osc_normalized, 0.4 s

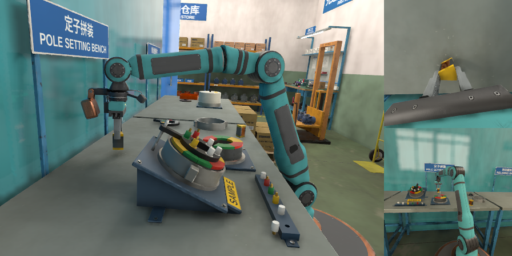R 697 471 73, 1 1 -100, -51 86 0, 37. Base. Camera 139 1194 321, 35 -91 -23, -93 -37 6

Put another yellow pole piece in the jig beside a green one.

[-0.527, -0.159, 0.244, 0.000, -0.004, -0.399, 0.53, 0.000, 0.000, 0.000]
